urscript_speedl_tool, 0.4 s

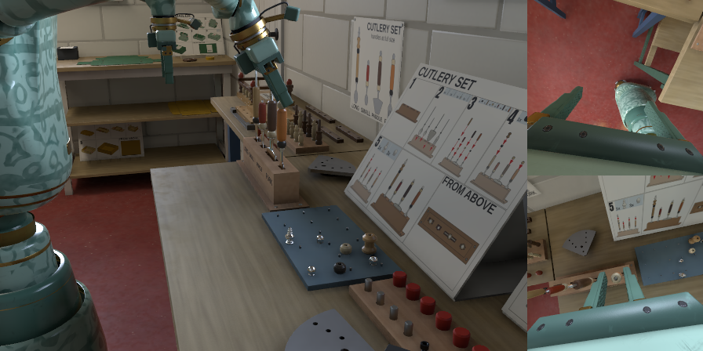R 35 192 1002, 44 89 11, 24 0 -97, 30. L -260 212 1430, 0 100 0, 24 0 -97, 110. Base. Camera 402, 0 33 94, 100 1 0

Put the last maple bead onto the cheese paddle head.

speedl(in_tool([-0.023, 0.000, -0.013, 0.00, 0.00, 0.00]), a=5) # right
rq_move(186) # right
speedl(in_tool([0.000, 0.000, 0.000, 0.00, 0.00, 0.00]), a=5) # left
rq_move(0) # left
set_base([0.000, 0.000, 0.000])
